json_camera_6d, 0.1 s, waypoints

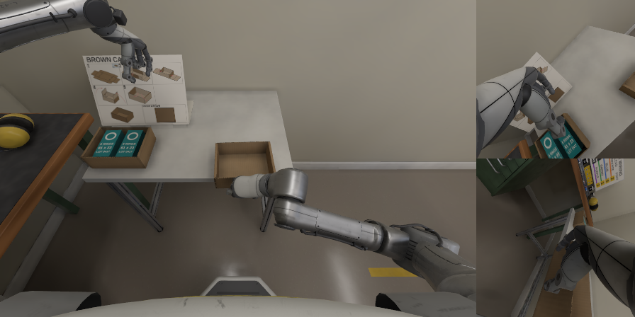R 17 113 681, -4 15 99, -100 -1 -4, 50, tips 11 6 134, 16 97 135, 7 47 80, -11 44 71. L -304 -254 607, -4 77 63, -22 61 -76, 36, tips 13 -15 126, 17 -87 127, 7 -47 80, -10 -43 71. Base. Head 0 52. Camera 648, 0 -61 -79
{"right": {"position": [0.017, 0.113, 0.681], "rotation": [-0.007, 0.988, -0.152, -0.999, -0.013, -0.037], "gripper": 0.050, "thumb": [0.011, 0.006, 0.134], "index": [0.016, 0.097, 0.135], "middle": [0.007, 0.047, 0.080], "ring": [-0.011, 0.044, 0.071]}, "left": {"position": [-0.304, -0.254, 0.607], "rotation": [0.974, 0.169, -0.152, -0.225, 0.610, -0.760], "gripper": 0.036, "thumb": [0.013, -0.015, 0.126], "index": [0.017, -0.087, 0.127], "middle": [0.007, -0.047, 0.080], "ring": [-0.010, -0.043, 0.071]}, "base": [0.000, 0.000, 0.000], "head": [0.002, 0.908]}

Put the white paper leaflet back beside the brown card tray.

{"right": {"position": [0.017, 0.113, 0.681], "rotation": [-0.009, 0.987, -0.161, -0.999, -0.016, -0.040], "gripper": 0.050, "thumb": [0.011, 0.006, 0.134], "index": [0.016, 0.096, 0.136], "middle": [0.007, 0.047, 0.080], "ring": [-0.011, 0.044, 0.071]}, "left": {"position": [-0.326, -0.313, 0.615], "rotation": [1.000, -0.002, -0.008, -0.005, 0.636, -0.772], "gripper": 0.035, "thumb": [0.014, -0.015, 0.126], "index": [0.017, -0.087, 0.127], "middle": [0.007, -0.047, 0.080], "ring": [-0.011, -0.044, 0.071]}, "base": [0.000, 0.000, 0.000], "head": [0.009, 0.908]}
